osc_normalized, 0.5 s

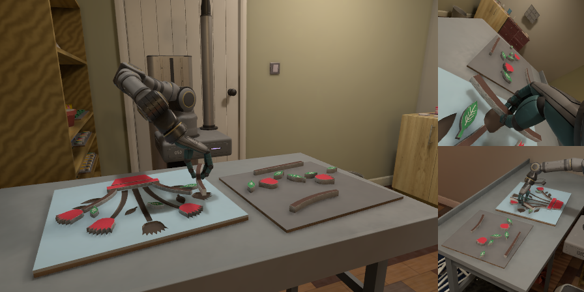R 525 -56 75, 0 0 -100, 29 96 0, 10, tips 12 28 105, 18 50 105, 3 51 105. Base. Camera 1211 -233 329, -92 32 -24, 33 94 -2

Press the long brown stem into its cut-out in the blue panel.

[-0.087, -0.422, -0.034, -0.006, -0.012, 0.566, 1.00, 0.000, 0.000, 0.000, 0.000, 0.000, 0.000, 0.000, 0.000, 0.000, 0.000, 0.000, 0.000]
